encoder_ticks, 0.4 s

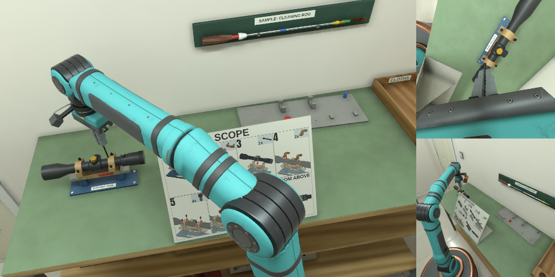R joints -41 9 78 0 93 86, 585 450 1062, 0 0 -100, 71 70 0, 4. Base. Camera -147 204 1757, 70 -6 -72, -15 -99 -7
1585,2156,2935,2047,3101,3029,4,0,0,2048

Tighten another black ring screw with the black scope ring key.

1593,2164,2925,2049,3099,2349,4,0,0,2048
